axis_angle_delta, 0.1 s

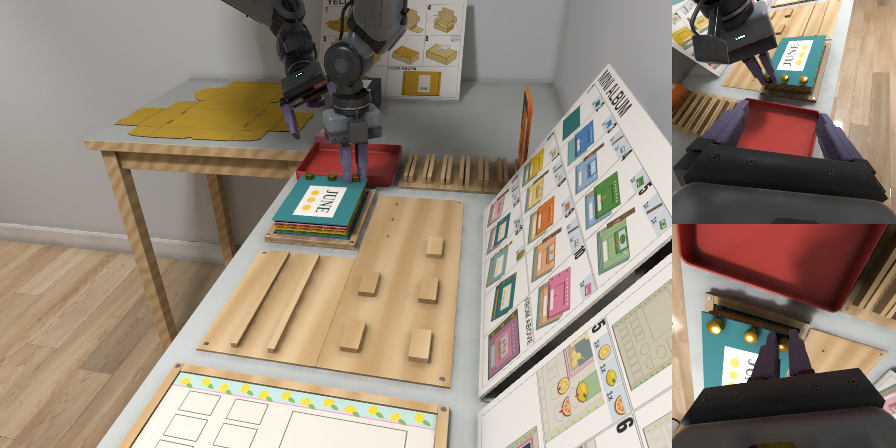R 331 -97 50, 1 0 -100, 98 -19 1, 17. L 326 57 107, -13 -82 -55, -82 41 -40, 94. Base. Camera -50 -876 463, 34 79 -52, 90 -43 -5

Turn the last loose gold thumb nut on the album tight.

right position: -0.3 0.0 -0.1; rotation: 0.00 0.00 -1.00 29.5; gripper: 0.0
left position: -0.1 0.0 0.0; rotation: 0.35 0.92 0.16 0.1
base: 0.0 0.0 0.0
